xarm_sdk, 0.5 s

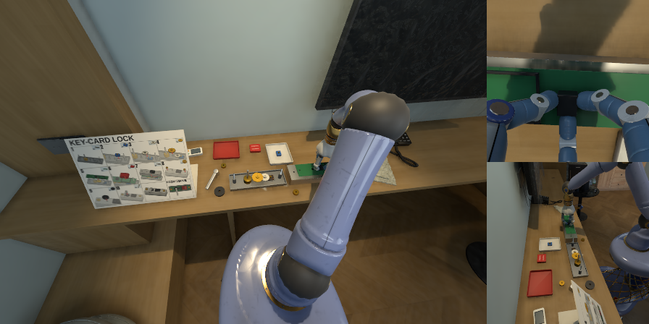R 453 -265 73, -6 -1 -100, 48 88 -4, 19, tips 0 -19 146, 15 9 146, -13 7 145. Camera 15 142 701, 62 -8 -78, -12 -99 0
arm.set_servo_cartesian([453.3, -265.5, 72.9, -177.6, -2.7, 151.2])
arm.set_gripper_position(111)
arm.move_thumb(0.0, -19.2, 146.5)
arm.move_index(15.4, 9.5, 146.3)
arm.move_middle(-12.6, 7.1, 145.4)

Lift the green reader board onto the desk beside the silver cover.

arm.set_servo_cartesian([453.3, -265.4, 82.9, -177.6, -2.7, 151.2])
arm.set_gripper_position(193)
arm.move_thumb(0.0, -24.1, 146.9)
arm.move_index(21.6, 12.2, 145.8)
arm.move_middle(-20.2, 11.7, 146.8)
